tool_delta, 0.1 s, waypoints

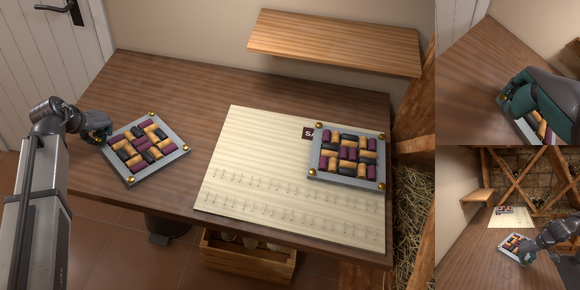R -345 833 750, -1 100 0, 52 0 86, 10, tips 15 35 121, 23 60 122, 6 59 123, -8 29 64, -17 31 57. Base. Camera 1725, 0 75 66, 100 0 0

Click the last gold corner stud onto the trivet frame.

R500500500500500500490t501503499i499497499m500498499r500500500l501499502 B500500500
